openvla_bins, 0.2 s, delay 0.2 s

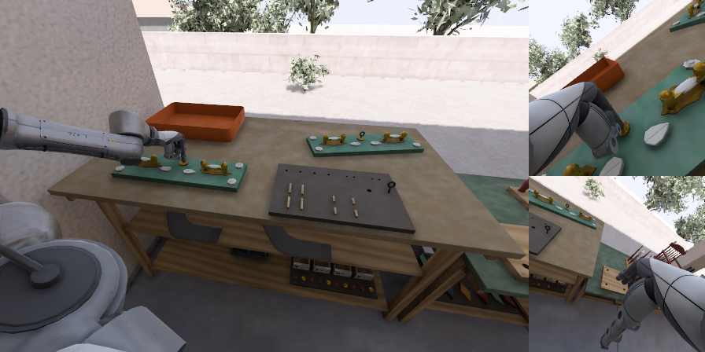R 614 124 207, 0 78 62, 49 -54 68, 104, tips 9 -10 133, 25 112 135, 7 113 135, -11 113 131. L -305 -63 786, 11 70 70, -32 70 -64, 0, tips 22 -47 87, 19 -51 134, 7 -47 80, -11 -43 71. Base. Head 29 39. Camera 481, 0 -78 -62

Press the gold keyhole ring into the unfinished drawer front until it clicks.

128 128 128 128 128 128 255 128 128 128 128 128 128 128 128 128 128 128 128 128 128 128 128 128 128 0 128 128 128 129 130 127 128 128 128 128 128 128 128 128 128 128 128
